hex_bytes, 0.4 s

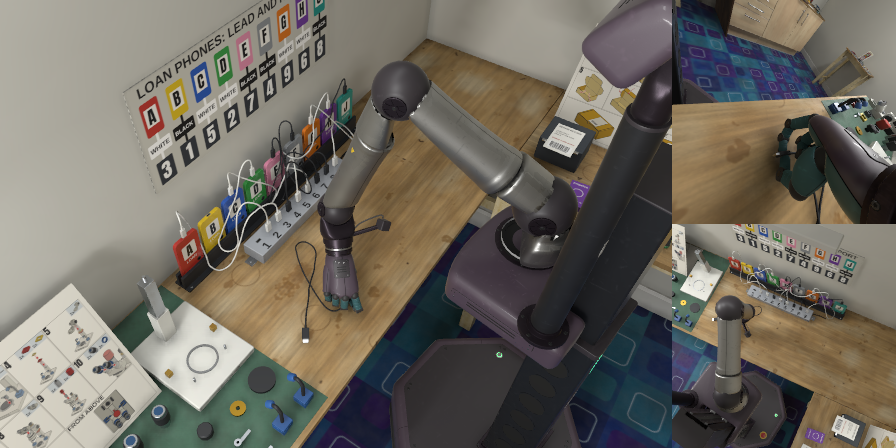R 29 1168 755, 0 100 0, 10 0 -100, 0, tips 16 39 105, 25 53 107, 7 45 63, -10 43 56, -22 42 51. Base. Camera 1168, 0 76 65, 100 0 0

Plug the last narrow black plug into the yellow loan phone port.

7FC8027B8800800800FFF80080080080E7F37F080080D7F1800800800800800800800800800
